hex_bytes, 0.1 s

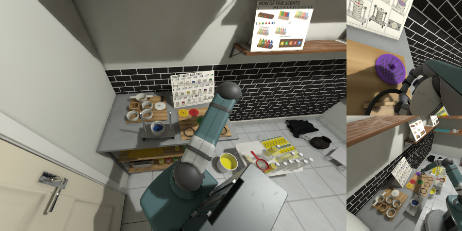R 394 759 673, -4 100 -6, 54 8 84, 0, tips 18 38 105, 21 52 107, 6 44 65. Base. Head -39 49. Camera 1598, 0 75 66, 100 0 0

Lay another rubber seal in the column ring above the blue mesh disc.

89E75675C8137EA7C4FFF800800800800800800800800800800800800800800
